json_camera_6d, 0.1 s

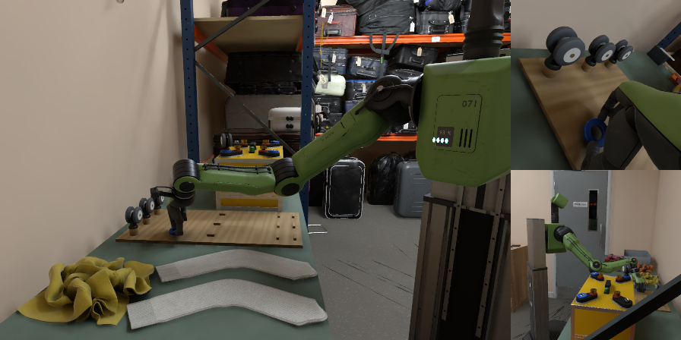R -236 188 942, 1 98 20, -42 -18 89, 19, tips 17 22 107, 17 70 107, 6 43 69, -10 41 60. Base. Camera 391, 0 -98 -20
{"arm": {"position": [-0.236, 0.188, 0.942], "rotation": [-0.906, 0.092, -0.413, -0.423, -0.180, 0.888], "gripper": 0.019, "thumb": [0.017, 0.022, 0.107], "index": [0.017, 0.070, 0.107], "middle": [0.006, 0.043, 0.069], "ring": [-0.010, 0.041, 0.060]}, "base": [0.000, 0.000, 0.000]}

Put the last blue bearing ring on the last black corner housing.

{"arm": {"position": [-0.237, 0.166, 0.937], "rotation": [-0.920, 0.086, -0.382, -0.391, -0.183, 0.902], "gripper": 0.004, "thumb": [0.018, 0.029, 0.105], "index": [0.018, 0.065, 0.106], "middle": [0.006, 0.043, 0.067], "ring": [-0.010, 0.042, 0.058]}, "base": [0.000, 0.000, 0.000]}
